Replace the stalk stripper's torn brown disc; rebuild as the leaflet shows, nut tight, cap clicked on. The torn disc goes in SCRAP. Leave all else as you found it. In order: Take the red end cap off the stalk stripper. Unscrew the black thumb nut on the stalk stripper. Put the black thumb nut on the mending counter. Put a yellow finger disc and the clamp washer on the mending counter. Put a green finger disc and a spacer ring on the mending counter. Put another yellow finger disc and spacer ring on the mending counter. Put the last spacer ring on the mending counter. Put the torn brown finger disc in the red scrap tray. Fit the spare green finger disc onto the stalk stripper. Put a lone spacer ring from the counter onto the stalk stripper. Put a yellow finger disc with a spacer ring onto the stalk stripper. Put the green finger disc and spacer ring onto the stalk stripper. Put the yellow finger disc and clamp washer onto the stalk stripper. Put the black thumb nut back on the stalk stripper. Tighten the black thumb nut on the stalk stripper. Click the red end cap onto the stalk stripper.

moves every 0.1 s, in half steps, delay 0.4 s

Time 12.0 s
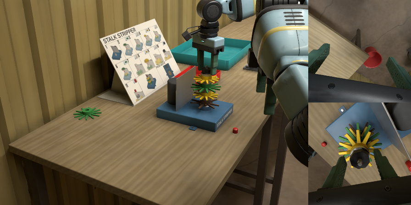C525 R545612548500600500441500581052e621548559 L563588435499600500488500401110e565569366

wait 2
R500500498500454500500
R500500498500406500500
R500500498500384500500
R501500498500384500500
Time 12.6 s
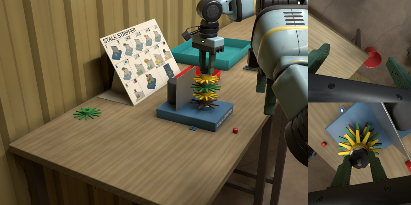C525 R545612548500600500441500581032e621548559 L563588435499600500488500401110e565569366

R501500498500384500500
R501500498500384500500
R501500498500384500500
R501500498500384498500
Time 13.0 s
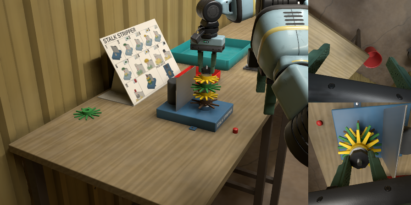C525 R545612548500600500404500528032e621551561 L563588435499600500488500401110e565569366

R503500497500384498500
R503500497500384498500
R503500497500382498500
R504500499500384498500e496522509
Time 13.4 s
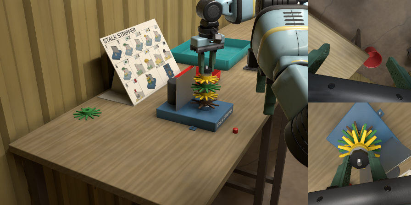C525 R545612548500600500416500447032e621555563 L563588435499600500488500401110e565569366

R504500499500384498500
R504500499500384498500
R504500499500384498500
R504500499500384498500
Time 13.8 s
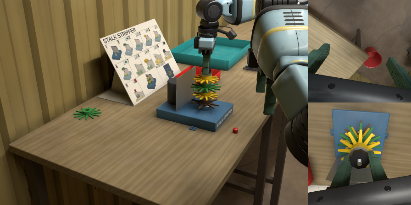C525 R545611548499600500485500401032e621558565 L563588435499600500488500401110e565569366

R504500501501386498500
R504500501501386498500
R502500501501384498500
R502500501502384500500e495516505
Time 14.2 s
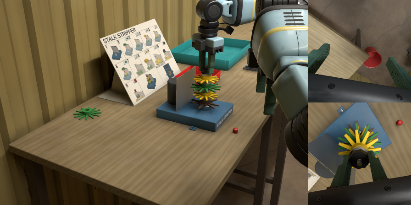C525 R545611548499600500565500424032e620561567 L563588435499600500488500401110e565569366

R502500501500386500500
R502500501502386500500
R500500502502384500500
R500500502500384500500
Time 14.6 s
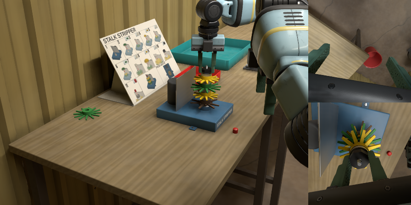C525 R545611547500600500600500499032e620563567 L563588435499600500488500401110e565569366

R500500500500386500500
R500500500500390500500e497512503
R500500500500416500500
R500500500500446500500
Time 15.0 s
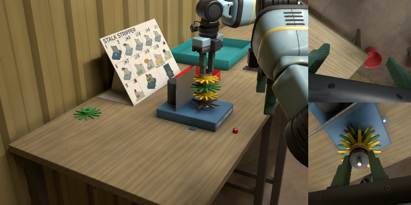C525 R545611548500600500567500575032e619566568 L563588435499600500488500401110e565569366

R500500500500474500500
hold
R500500498500498500500
hold
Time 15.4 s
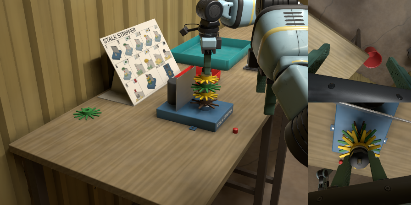C525 R545611548500600500504500600032e619568569 L563588435499600500488500401110e565569366

hold
R500500498500500500514
R500500498500500500513
hold
hold
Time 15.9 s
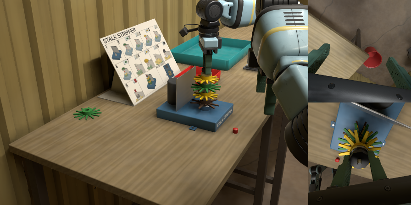C525 R545611548500600500496500600032e619568569 L563588435499600500488500401110e565569366

R500500502500508500500
R500500502500550500500
R500500500500594500500
R500500500500616500500e500494498
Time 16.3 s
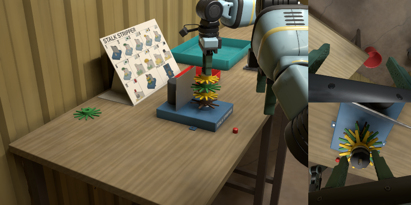C525 R545611547500600500496500600045e619568569 L563588435499600500488500401110e565569366

R500498500502620500500
R500500500502622500500
R500500500500620500500
R500500500500620500500
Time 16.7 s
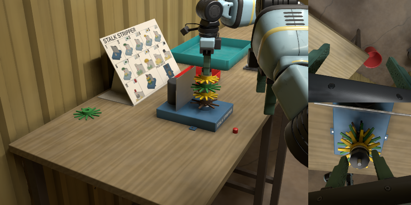C525 R545611548500600500531500595045e619567568 L563588435499600500488500401110e565569366

R500500500500620500500e501492498
R500500500500620502500
R500500500500620500500
R500500500500618500500
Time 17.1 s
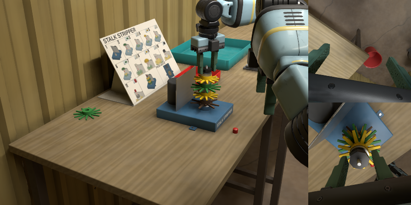C525 R545611548500600500593500536045e620565568 L563588435499600500488500401110e565569366

R500500500502620500500e501492496
R500500500500620500500
R500500500500620500500
R500498500500620500500
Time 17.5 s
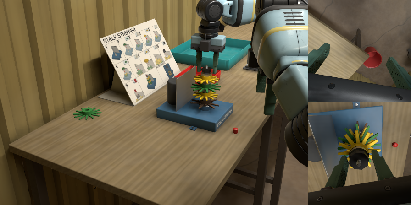C525 R545611548500600500586500450045e620562567 L563588435499600500488500401110e565569366

R500500500500620500500
R500500500500620500500
R500500500500620500500
R500498502500620500500e503488495
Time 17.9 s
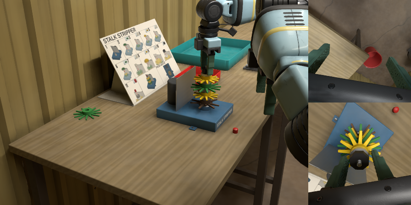C525 R545611548500600500515500401045e620560566 L563588435499600500488500401110e565569366

R500500500500620500500
R500500500500620500500
R500500500502620500500
R500500500502620500500
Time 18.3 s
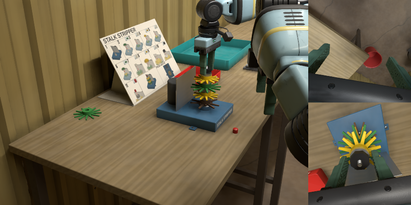C525 R545611548500600500433500426045e621556564 L563588435499600500488500401110e565569366

R500500500500614502500
R500500500500588502500
R500500500500556500460
R500500500500528500460
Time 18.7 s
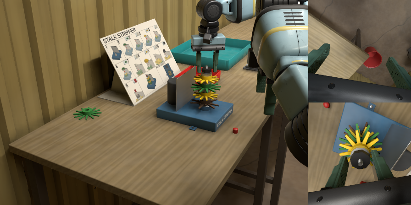C525 R545611548500600500400501506045e621553562 L563588435499600500488500401110e565569366

R500500500500508500464
hold
R502498500500492500500
R502498500500450500500
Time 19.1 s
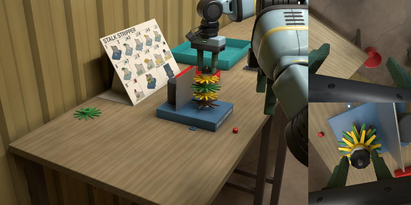C525 R545611548500600500424500565036e621549559 L563588435499600500488500401110e565569366

R502498500500404500500
R502498500500382500500
R502500500500380500500
R502500500500378498500
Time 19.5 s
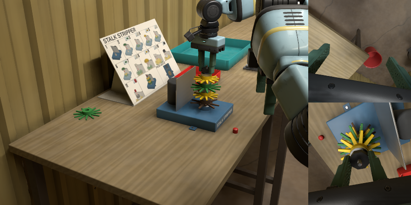C525 R545611548500600500426500567033e621549559 L563588435499600500488500401110e565569366

R502500500500378498500
R502500500500378498500
R502500500500380498500e497526513
R502500500500380498500
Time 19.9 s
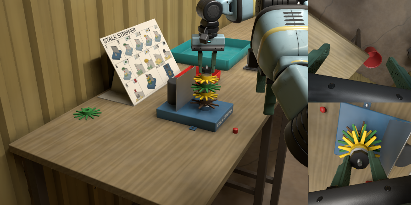C525 R545611548500600500400500496032e621553562 L563588435499600500488500401110e565569366

R502500500500380498500
R502500500500380498500
R502500500500380500500
R502500500500380498500
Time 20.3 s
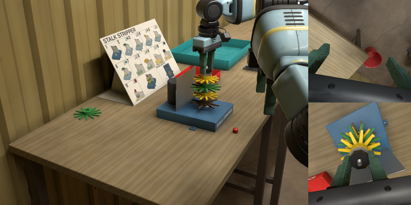C525 R545611548500600500441500419032e621557565 L563588435499600500488500401110e565569366

R502500500500380498500
R502500500500380500500
R502500500500380500500
R502500500500380498500e495518505
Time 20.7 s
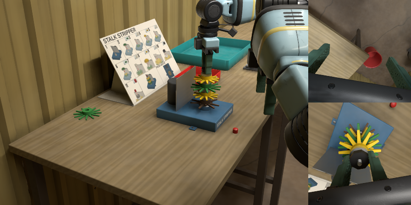C525 R545611548499600500525500403032e620560566 L563588435499600500488500401110e565569366

R502500500500378498500
R502500500500380500500
R502500500500380500500
R502500500500380498500
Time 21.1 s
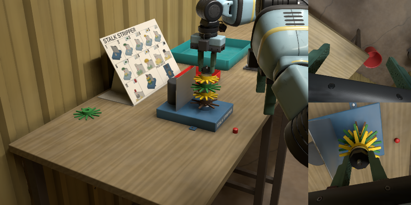C525 R545611548500600500591500459032e620563567 L563588435499600500488500401110e565569366

R502500500500380500500
R502500500500380500500e497510503
R502500500500384498500
R502500500500412500500
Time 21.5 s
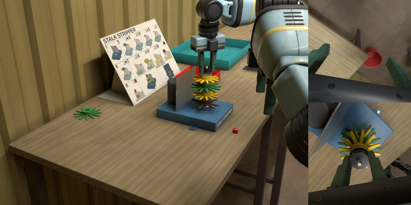C525 R545611548500600500589500545032e620565568 L563588435499600500488500401110e565569366

R502500500500444500500
R502500500500472498500
hold
hold
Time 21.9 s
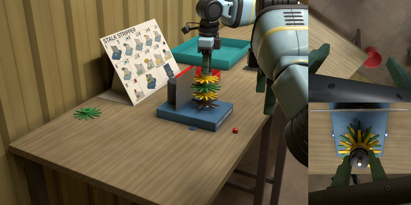C525 R545611548500600500523500597032e619567569 L563588435499600500488500401110e565569366

R502500500500500500514
R502500500502500500513
hold
hold
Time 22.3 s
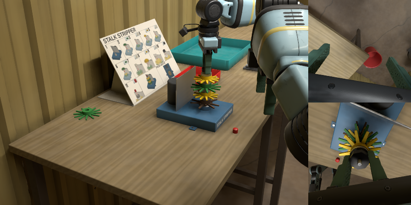C525 R545611548500600500496500600032e619568569 L563588435499600500488500401110e565569366

R498500500500510500500
R500500500500550500500e498504500
R500500498500594500500
R500500500500616500500
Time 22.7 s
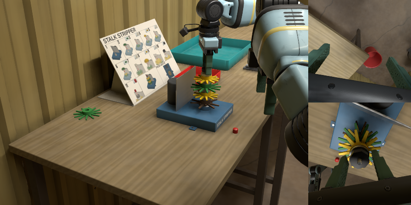C525 R546611548500600500496500600045e619567569 L563588435499600500488500401110e565569366

R500498500500620500500
R500498500500620500500
R500500500500620502500
R500500500500620502500e502494500
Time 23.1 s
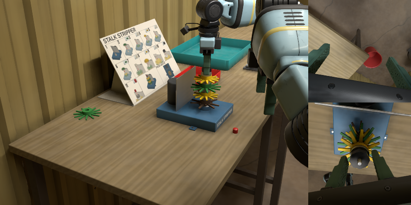C525 R545611548500600500531500595045e619568569 L563588435499600500488500401110e565569366

R500500500500620500500
R500500500500620500500
R500500500500620500500
R500500500500620500500
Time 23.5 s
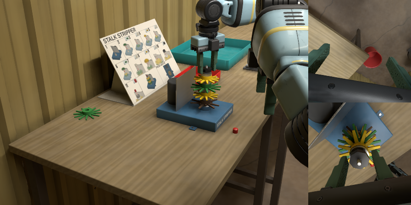C525 R545611548500600500593500536045e620565568 L563588435499600500488500401110e565569366

R500500500500620500500
R500500500500620500500e501492496
R500500500500620500500
R500500500500620500500
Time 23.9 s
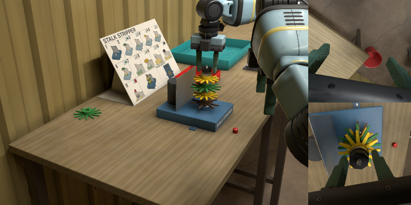C525 R545611548500600500587500450045e620562567 L563588435499600500488500401110e565569366

R500498500500620500500
R500500500500620500500
R500500500500620500500
R500500500500620500500e501490496
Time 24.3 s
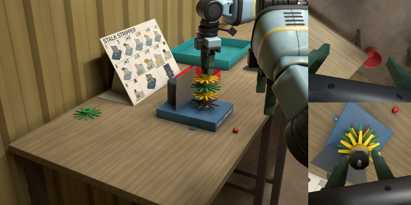C525 R545611548500600500516500401045e620560566 L563589435500600500488500401110e565569366

R500500500500620500500
R500500500500620500500
R500498500500620500500
R500500500500620500500
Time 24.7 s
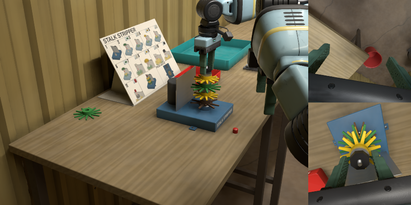C525 R545611548500600500433500426045e621556564 L563588435499600500488500401110e565569366

R500500500502614500500
R500500500502588500500
R500498500500556502460
R500500500500528500460
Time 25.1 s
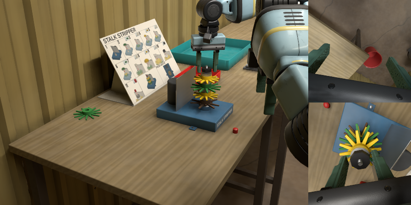C525 R545611548500600500400500505045e621553562 L563588435499600500488500401110e565569366

R500500500500510500464
R502500500
R502500500500490500500
R502500500500448500500
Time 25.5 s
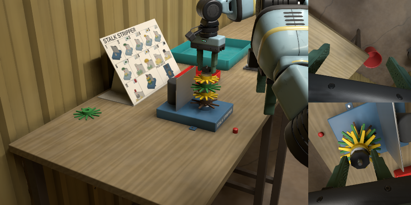C525 R545611548500600500424500565036e621549560 L563588435499600500488500401110e565569366

R502500500500404500500
R502500500500384500500
R502500500500380498500
R502500500500378498500
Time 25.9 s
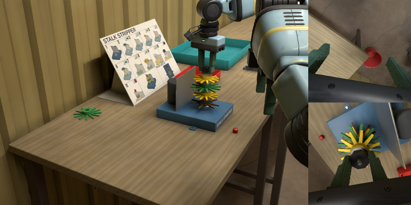C525 R545611548500600500425500567033e621549560 L563588435499600500488500401110e565569366

R502500500500378498500
R502500500500380498500
R502500500500380498500
R502500500500378498500
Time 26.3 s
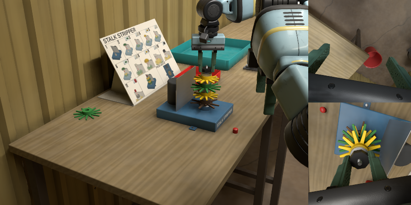C525 R545611548500600500400500496033e621553562 L563588435499600500488500401110e565569366

R502500500500380498500e499522511
R502500500500380498500
R502500500500380498500
R502500500500380498500
